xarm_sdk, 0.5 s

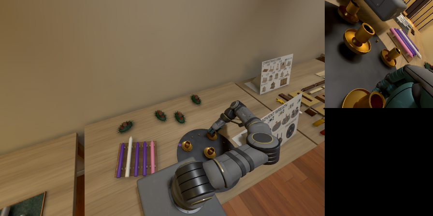R 278 -334 62, 0 0 -100, 1 100 0, 25, tips 12 20 104, 18 58 105, 3 57 105. Base. Head -22 48. Camera 12 127 766, 62 -25 -74, -37 -93 0
arm.set_servo_cartesian([277.6, -333.8, 62.1, 179.9, -0.1, 179.3])
arm.set_gripper_position(264)
arm.move_thumb(11.5, 19.5, 104.4)
arm.move_index(17.6, 57.7, 105.0)
arm.move_middle(3.2, 56.6, 104.7)
base.move(0.0, 0.0, 0.0)
head.move(-22.0, 47.9)

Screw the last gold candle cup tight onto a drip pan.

arm.set_servo_cartesian([276.7, -333.1, 62.4, 179.8, 0.3, 191.9])
arm.set_gripper_position(395)
arm.move_thumb(13.3, 13.0, 104.4)
arm.move_index(17.5, 64.1, 105.1)
arm.move_middle(3.0, 63.9, 104.8)
base.move(0.0, 0.3, 0.0)
